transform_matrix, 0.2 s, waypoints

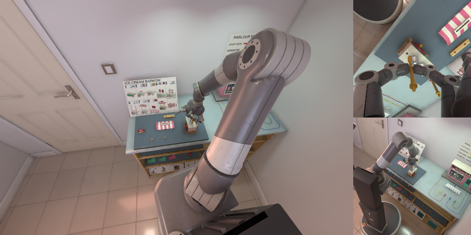R 479 -171 174, 8 4 -100, 88 47 9, 3, tips 0 -16 158, 30 110 168, 0 10 160, -30 111 168. Base. Head -21 52. Camera 9 129 881, 58 -23 -78, -36 -93 0
matrix: -0.473 0.877 0.083 0.479 0.881 0.471 0.041 -0.171 -0.002 0.092 -0.996 0.174; gripper: 0.003; thumb: 0.000 -0.016 0.158; index: 0.030 0.110 0.168; middle: 0.000 0.010 0.160; ring: -0.030 0.111 0.168
base: 0.000 0.000 0.000
head: -0.372 0.902

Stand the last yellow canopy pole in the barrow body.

matrix: -0.466 0.882 0.072 0.474 0.885 0.465 0.038 -0.174 0.000 0.082 -0.997 0.163; gripper: 0.000; thumb: 0.000 -0.014 0.157; middle: 0.000 0.007 0.159; ring: -0.030 0.111 0.167
head: -0.371 0.902
